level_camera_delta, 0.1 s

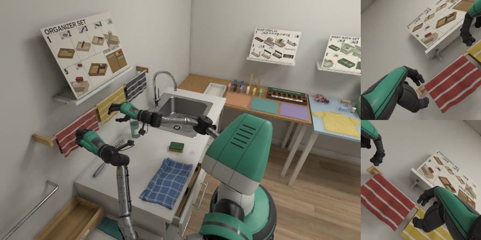R -328 616 870, -82 51 27, -51 -86 5, 38, tips 15 20 125, 24 73 125, 6 73 125, -10 40 66, -21 39 60. L -411 614 677, -77 52 38, 42 85 -31, 38, tips 15 -20 124, 24 -74 125, 6 -73 125, -10 -41 66, -22 -39 60. Base. Camera 1164, 1 59 81, 100 -1 0

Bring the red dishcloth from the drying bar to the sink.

R503500503500500500501t500499500i500500500m500500500r500500500l500500500 L503499503500500500499t500501500i500499500r500500500l500500500 B511517500
